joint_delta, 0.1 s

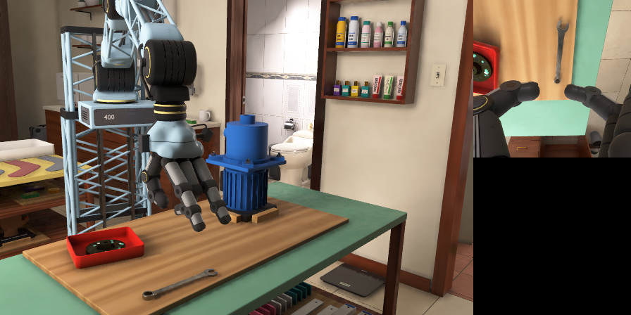R joints 11 60 4 56 -4 63 -20, 936 -138 967, 0 0 -100, 98 22 0, 34, tips 0 -30 158, 30 122 160, 0 28 160, -30 124 157. Torso joints 564. Base. Camera 1687 -441 1240, -84 50 -21, 51 86 2

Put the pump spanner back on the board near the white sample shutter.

done
